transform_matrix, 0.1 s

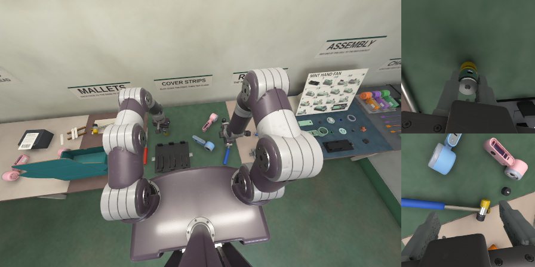R 363 -189 171, 36 0 -93, 93 4 36, 94. L 513 177 55, 0 0 -100, -30 -96 0, 28. Base. Camera 6 -8 905, 47 -6 -88, -12 -99 0
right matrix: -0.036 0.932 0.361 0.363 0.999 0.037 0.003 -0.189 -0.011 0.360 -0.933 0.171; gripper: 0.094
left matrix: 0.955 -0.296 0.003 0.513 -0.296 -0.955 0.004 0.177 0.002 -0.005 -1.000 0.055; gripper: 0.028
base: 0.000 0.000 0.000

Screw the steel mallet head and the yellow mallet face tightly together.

right matrix: -0.036 0.932 0.360 0.363 0.999 0.037 0.003 -0.189 -0.011 0.360 -0.933 0.171
left matrix: 0.717 -0.697 0.001 0.512 -0.697 -0.717 -0.005 0.177 0.004 0.003 -1.000 0.051; gripper: 0.000
